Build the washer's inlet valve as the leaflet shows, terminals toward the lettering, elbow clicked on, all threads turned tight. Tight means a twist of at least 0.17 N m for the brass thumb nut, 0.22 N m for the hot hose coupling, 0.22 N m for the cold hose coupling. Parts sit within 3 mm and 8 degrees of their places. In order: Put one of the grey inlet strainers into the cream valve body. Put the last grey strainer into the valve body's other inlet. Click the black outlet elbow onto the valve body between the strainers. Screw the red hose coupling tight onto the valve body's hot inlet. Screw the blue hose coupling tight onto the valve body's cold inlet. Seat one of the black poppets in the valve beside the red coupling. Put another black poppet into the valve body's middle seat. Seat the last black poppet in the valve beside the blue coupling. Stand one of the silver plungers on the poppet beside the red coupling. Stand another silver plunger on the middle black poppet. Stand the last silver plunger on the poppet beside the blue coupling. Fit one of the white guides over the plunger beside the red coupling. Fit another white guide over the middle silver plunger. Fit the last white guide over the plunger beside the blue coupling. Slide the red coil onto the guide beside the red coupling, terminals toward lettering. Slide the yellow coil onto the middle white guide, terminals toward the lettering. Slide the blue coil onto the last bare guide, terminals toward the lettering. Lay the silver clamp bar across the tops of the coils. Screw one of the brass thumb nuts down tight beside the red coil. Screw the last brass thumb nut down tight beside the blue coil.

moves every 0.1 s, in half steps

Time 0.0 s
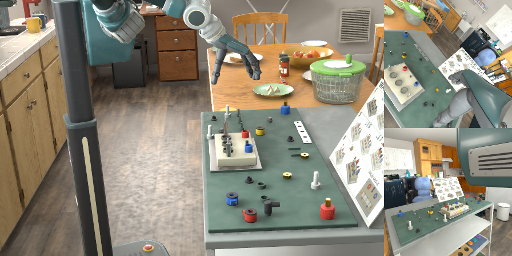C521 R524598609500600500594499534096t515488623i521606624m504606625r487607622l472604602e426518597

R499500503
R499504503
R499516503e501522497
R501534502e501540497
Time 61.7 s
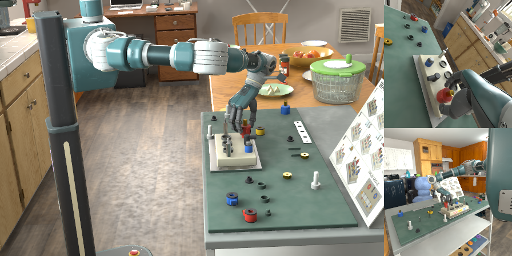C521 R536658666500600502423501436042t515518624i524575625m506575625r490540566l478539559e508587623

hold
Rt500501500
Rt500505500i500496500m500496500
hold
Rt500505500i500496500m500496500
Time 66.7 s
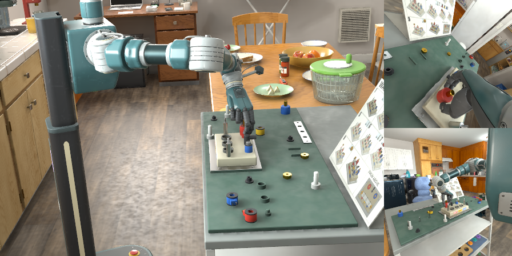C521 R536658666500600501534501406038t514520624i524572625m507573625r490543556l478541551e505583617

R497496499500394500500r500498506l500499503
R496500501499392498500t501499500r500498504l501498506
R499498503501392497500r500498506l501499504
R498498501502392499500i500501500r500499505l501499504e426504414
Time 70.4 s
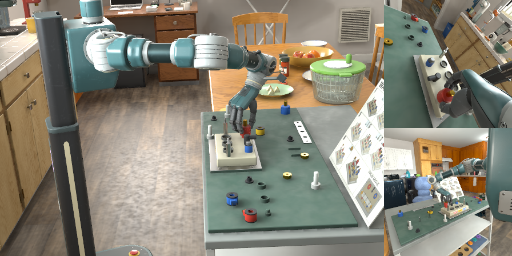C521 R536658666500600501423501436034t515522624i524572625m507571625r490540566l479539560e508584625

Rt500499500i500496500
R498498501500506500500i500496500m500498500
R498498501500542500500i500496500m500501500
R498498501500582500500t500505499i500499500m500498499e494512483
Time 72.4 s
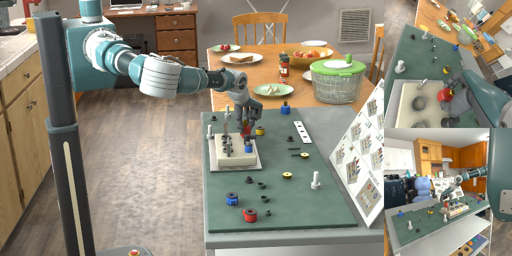C521 R536658666500600502560499580028t516526624i524568625m507569625r490542557l478542551e473588584

R497500497497568499500
R497500497497570499500
R497500497497574499500
R497500497497582499500
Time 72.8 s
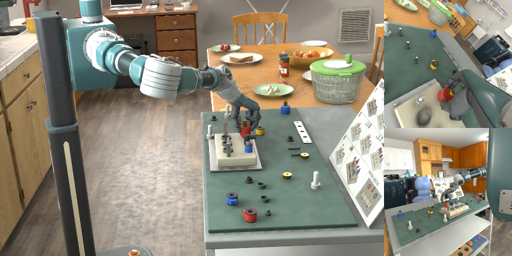C521 R536658666500600502591500541028t516526624i524568625m507569625r490542556l478542551e475589584

R497500497497592499500
R497500499496600499500
R497500497496606501500t498519495r500501500
R497500497496608501500
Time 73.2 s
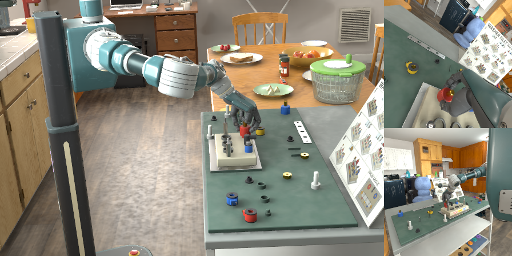C521 R536659666500600502596501473028t516525624i524568625m507569625r490542556l478542551e487592594

R497500497498608501500e583464589
R495500498496606501500e575450590
R495498498496608501500
R495500498496610501500
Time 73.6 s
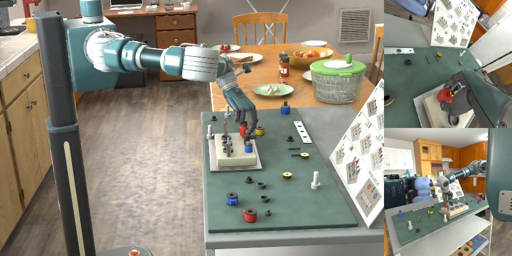C521 R536659666500600502550502413028t515525624i524567625m507568625r490543556l478542551e501588611

R493500498498606501500e534502560
R494500500498572501500t499521493i499491497m499490496
R494498500498530501500
R494498500499506503500
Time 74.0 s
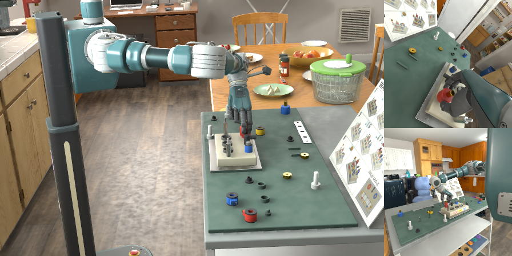C521 R536659666501600501500501400028t515524624i524567625m506567625r490543556l478542551e506588619

hold
hold
Rt500519495i498493498m500492497e503490501
Rt500508498i499497499m500497499
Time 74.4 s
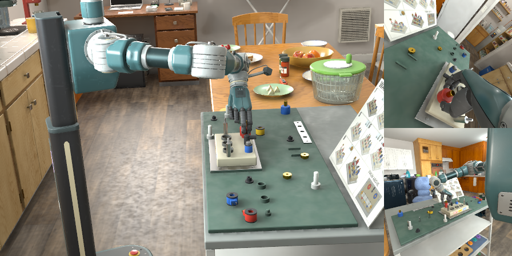C521 R536659666500600501499501400028t515524624i524567625m506567625r490543556l478542551e506588619

R494498500t500499500i500501500m500501500
R494498500500492500500
R496498499500456500500t499498500i500501500m500502500
R497500499500418500500i500502500m500503500e483466470
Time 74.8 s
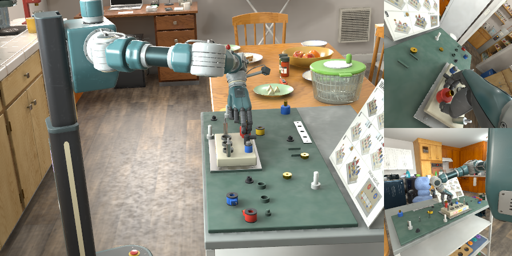C521 R536659666500600501511501401032t515522624i524569625m506569625r490543556l478542551e505587618

R497500499500398500500t499496500i500504500m500505500
R498498501500394500500t500496500i500505500m500505500r500500503l500500503
R498498501500392500500t500497500i499504500r500499504l500499504
R498498501499392498500t500499500i499503500r500498507l501497506
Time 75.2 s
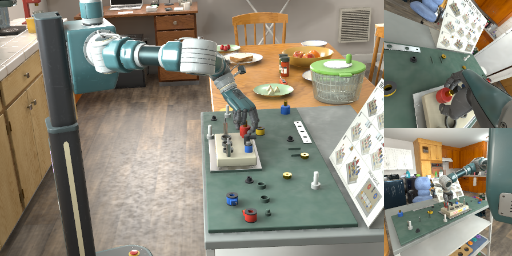C521 R536659666499600501576501435041t515518624i524573625m506574625r490542559l478542553e498582606

R498498501501394497500t500501500m500501500l501499503
R496498501502394499500r500500503l500500502e419508419
R498498501502396499500r500500502l500500502
R499498503501400497500r500500502
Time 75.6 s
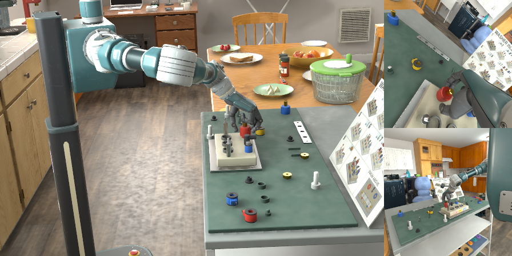C521 R536659665499600500600501506042t515518624i523575625m506575625r490541564l478541557e483584590

R500500500501410497500
R500498500502422499500r500499501
R500498500502428499500r500499501l501499501
R501498502502432499500
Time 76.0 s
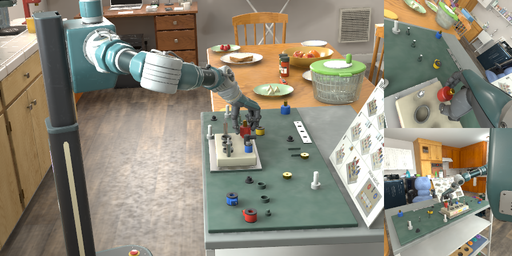C521 R536659666500600500579500561042t515518624i523575625m506575625r490540566l478540559e474585584

R502498499502434499500
R500498500502436499500
R501498502500434500500e515508507
R499498503500428500500
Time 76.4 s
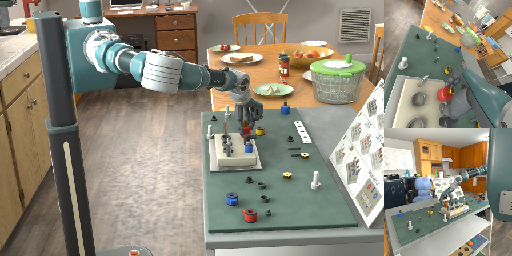C521 R537659665500600500544500590042t515518624i523575625m506575625r490540566l479539559e476586585

R497498503500424500500
R497496503502414499500
R497498503500402500500
R499498504500394500500e569504560
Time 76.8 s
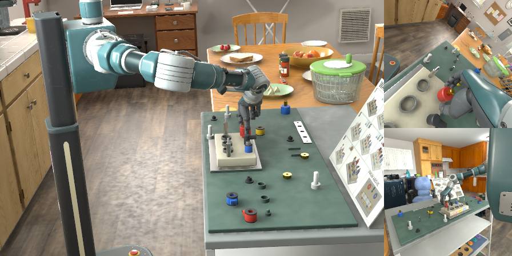C521 R537658665501600501484500599042t515518624i523575625m506575625r490540566l479539559e485587592

R498500505500392500500
R497500503500394500500e567500574
R496500501498394501500
R496498501497394499500e555498576
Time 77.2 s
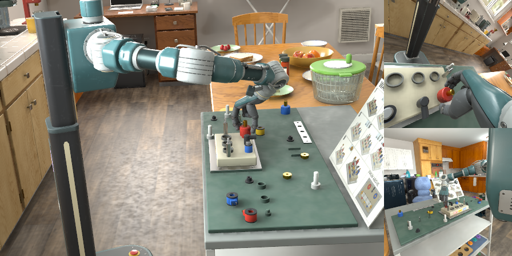C521 R537658666501600502420499560042t515518624i523575625m506575625r490540566l479539559e498587606

R496500501497392499500
R496498499497392499500e538492569
R496500499497394499500
R497498499497394499500
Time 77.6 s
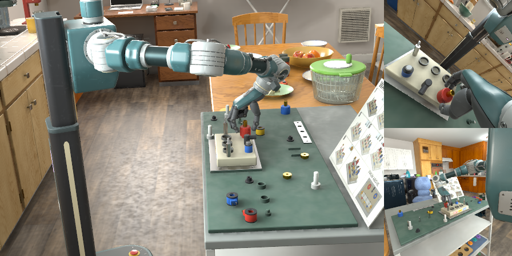C521 R536659666500600502401501488042t515518624i523575625m506575625r490540566l479539559e506586619

R497498499497396499500e516484539
R498498501497426499500
hold
R498498501497494499500
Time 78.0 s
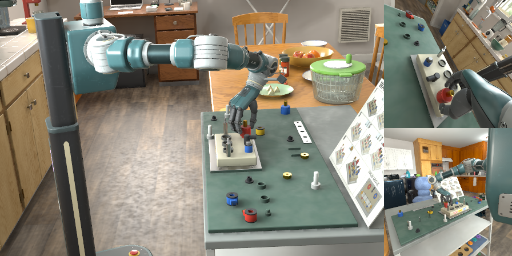C521 R536659667500600502420501440042t515518624i523575625m506575625r490540566l479539559e508584624

hold
R498500501t500501500m500499500
Rt500505500i500496500m500495500
hold
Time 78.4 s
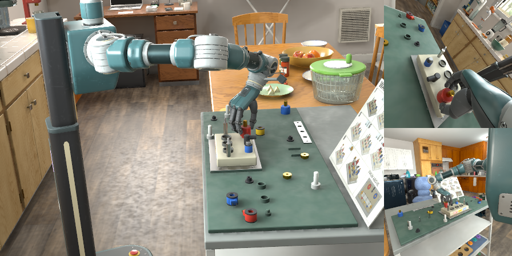C521 R536659666500600501420501440037t515521624i523573625m506572625r490540566l479539559e508584625

Rt500504500m500495500
Rt500504500i500497500m500495500
Rt500499500i500497500
R498498501500502500500i500497500m500501500
R498498501500534500500i500497501m500501500
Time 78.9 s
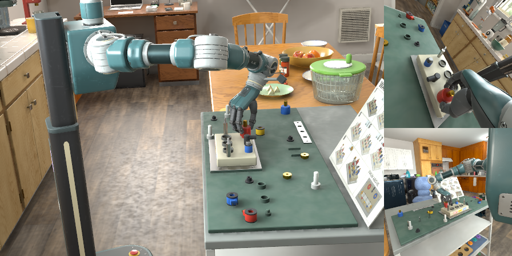C521 R536659666500600501420501441032t515522624i524569625m506569626r490540566l479539559e508584625

R498500501499576498500i500496501
R498500501500602500500t501510498i500497499m500495498r500500499e486514467
R498500501502608499500t502522495i499491497m500489497r500500497l500500498
R498498501502608499500t502525493i498490496m500487495
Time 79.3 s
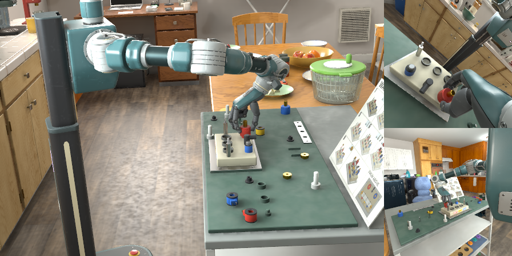C521 R537659666501600501400501501029t515525624i524568625m506569625r490540565l479539559e505586618

R498498501500608500500t502522494r500500497l501500497
R498498501500608500500t503526491i498487496m499484494r500500497
R500498500502608499500t503529490i498485496m499482494l501501498
R500498500501608497500t503532488i498483495m499481493r500500497l500500498
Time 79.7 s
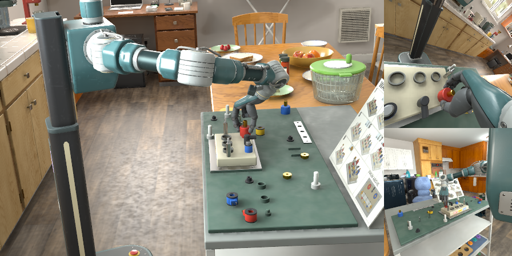C521 R537659666500600501430500571027t515526624i524568625m506569625r490540561l479539556e495589603

R499498498499606498500l500500498
R499498498499606498500m499480492r500501497l500500498
R499498498501608497500l500501498
R499498498501598497500
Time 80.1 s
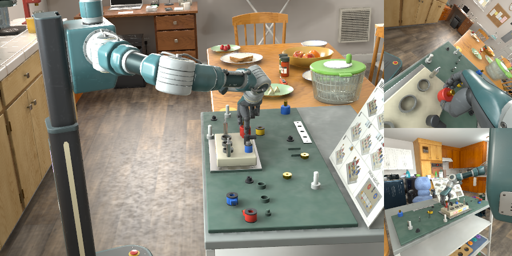C521 R536659666500600500499500600027t515527624i525567625m506569625r490540558l479540553e482589589

R499498498501582497500r500501498l500501498
R499498498499574498500
R499498498499570498500
R499500498499568498500r499501499l500501499
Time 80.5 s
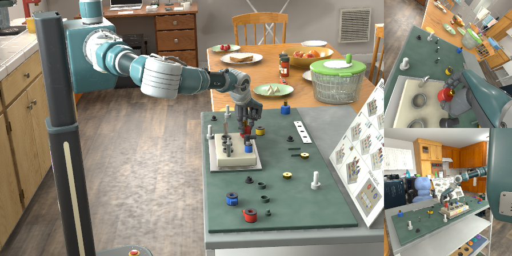C521 R536659666500600501553499585027t515527624i525568625m505569625r490541557l478541551e474589584

R497500499497566499500
R497500497497570499500
R497500497497576499500
R499498496497578499500e518518515
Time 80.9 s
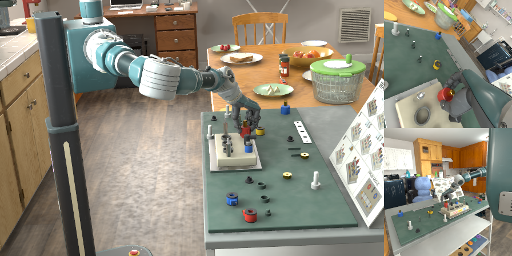C521 R536659666500600502587499549027t516527624i525568625m505569625r490542556l478542551e474589584

R499498496497572499500
R499498496497564499500
R499498496497560499500
R497498497496560499500
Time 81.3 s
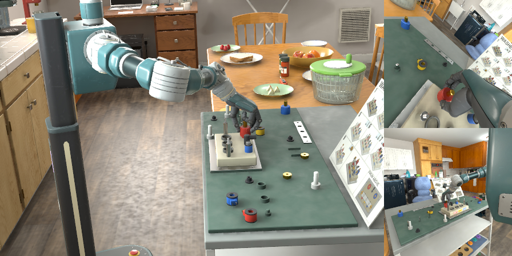C521 R536659666500600502600500503027t516526624i525568625m505568625r490542556l478542551e480593588

R497498497496560499500
R497498497496556499500
R497498497498536501500
R497498497498516501500
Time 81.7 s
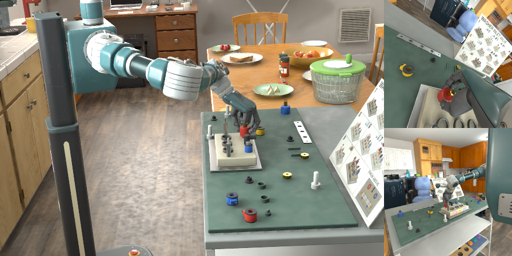C521 R536659666500600502595500467026t515526624i525567625m505568625r490542556l478542551e488595595

R496498495
hold
hold
R496498495496522499500
